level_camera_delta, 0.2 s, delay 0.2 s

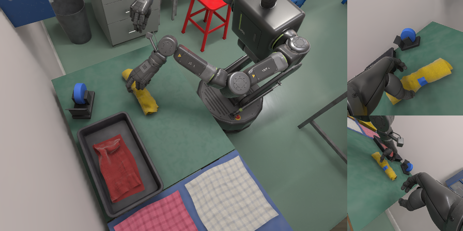R -103 721 819, -15 94 -30, -43 -34 -84, 24, tips 15 27 125, 24 66 126, 7 66 125, -10 40 66, -22 39 60. L -97 782 541, -11 99 -7, 82 13 56, 69, tips 15 -4 125, 23 -88 126, 6 -89 125, -10 -40 66, -21 -39 60. Base. Camera 1644, 6 89 45, 100 -7 0

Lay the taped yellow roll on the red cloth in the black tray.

R500500500500500500501t500500500i500500500r500500500l500500499 L501511500500499500495t500495500i500504500m500504500r500500499l501500499 B500500500
